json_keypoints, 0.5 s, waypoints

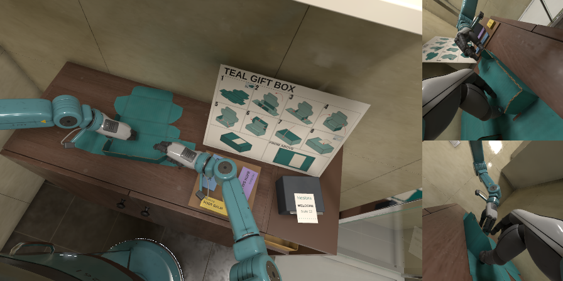R 478 -25 47, 14 66 -74, 15 72 67, 29, tips 15 17 124, 15 77 125, 7 43 74. L 506 122 17, 27 5 -96, -15 99 1, 12, tips 15 -27 125, 15 -64 125, 6 -43 74. Base. Camera 211 -199 797, 43 5 -90, 28 -96 8
{"right": {"points": [460.7, -104.3, 135.6, 474.0, -42.8, 30.6, 481.2, -7.6, 63.4], "thumb": [15.4, 16.6, 124.4], "index": [14.9, 77.1, 125.2], "middle": [6.5, 43.5, 74.4]}, "left": {"points": [473.9, 115.6, 132.6, 503.5, 137.5, 17.3, 508.2, 106.2, 16.9], "thumb": [15.0, -27.0, 124.7], "index": [15.4, -64.0, 125.2], "middle": [6.4, -43.5, 74.2]}, "base": [0.0, 0.0, 0.000]}

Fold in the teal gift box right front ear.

{"right": {"points": [488.9, -68.0, 138.8, 487.4, -5.9, 33.3, 486.3, 30.4, 66.0], "thumb": [14.8, 16.9, 124.4], "index": [15.1, 77.6, 125.2], "middle": [6.5, 43.5, 74.0]}, "left": {"points": [474.6, 116.5, 122.3, 502.6, 143.2, 7.1, 508.2, 105.4, 6.0], "thumb": [15.0, -26.5, 124.3], "index": [14.4, -76.8, 127.6], "middle": [6.0, -43.5, 74.1]}}
